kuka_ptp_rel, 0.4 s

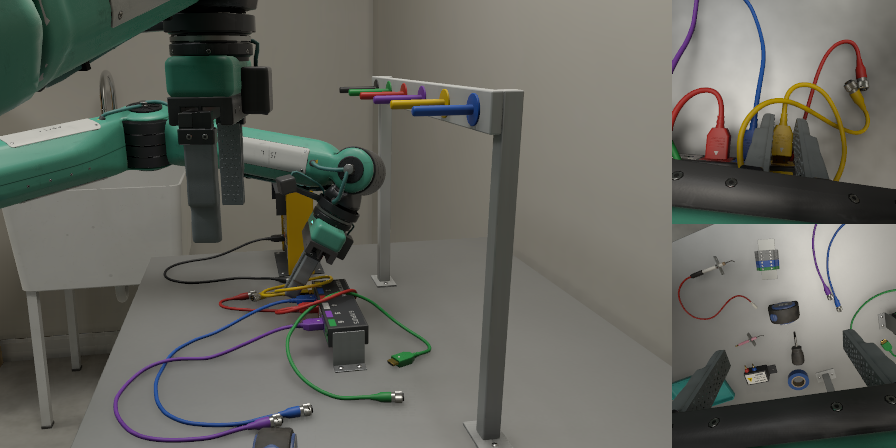R joints 111 10 -79 82 -71 107 -104, 545 37 282, 0 0 -100, 0 100 0, 110. L joints 102 53 -109 76 -67 109 -152, 574 431 54, -49 -5 -87, -8 100 -1, 19. Torso joints 523. Camera 639 -449 400, 0 96 -27, 100 -1 -1

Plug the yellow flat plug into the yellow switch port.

R: PTP_REL {A1 -0.07, A2 -0.08, A3 -0.07, A4 -0.26, A5 -0.07, A6 0.01, A7 -0.19}
L: PTP_REL {A1 -0.36, A2 -1.01, A3 0.02, A4 -2.03, A5 -0.13, A6 0.25, A7 -1.07}
L: GRIP(9.1)
